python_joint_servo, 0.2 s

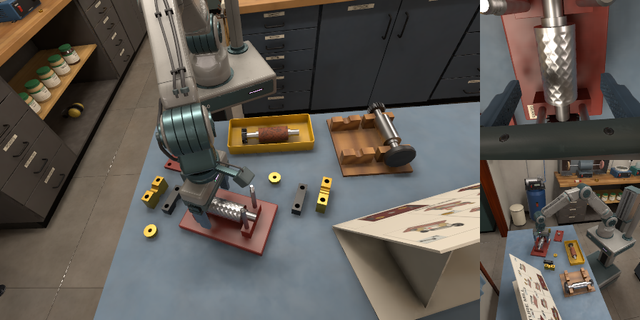R joints 20 40 12 79 -9 61 -57, 645 -137 59, 0 -1 -100, 76 -64 1, 90. Torso joints 459. Camera 947 -120 548, -62 11 -77, 32 94 -12
arm.servo_j([0.356, 0.707, 0.208, 1.372, -0.165, 1.073, -0.989])
arm.gripper.move(0.090)
torso.move(0.459)

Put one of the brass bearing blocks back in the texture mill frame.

arm.servo_j([0.442, 0.641, 0.209, 1.457, -0.154, 1.052, -1.067])
